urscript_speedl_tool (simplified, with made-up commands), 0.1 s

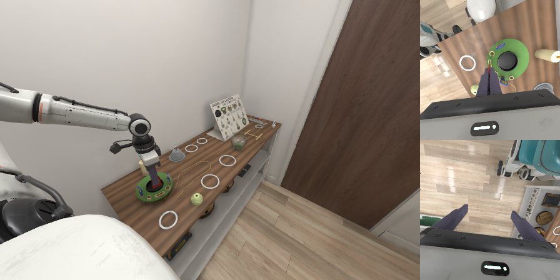R 378 214 -113, 0 100 0, -77 0 64, 128. L -228 453 403, 0 100 0, -60 0 80, 3. Base. Head 40 32. Camera 590, 0 53 85, 100 0 0

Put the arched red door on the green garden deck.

right: speedl(in_tool([0.000, 0.000, 0.000, 0.00, 0.00, 0.00]), a=5)
right: rq_move(0)
left: speedl(in_tool([-0.001, 0.000, 0.107, 0.00, 0.00, 0.00]), a=5)
left: rq_move(255)
set_base([0.000, 0.000, 0.00])
set_head([0.00, 0.00])
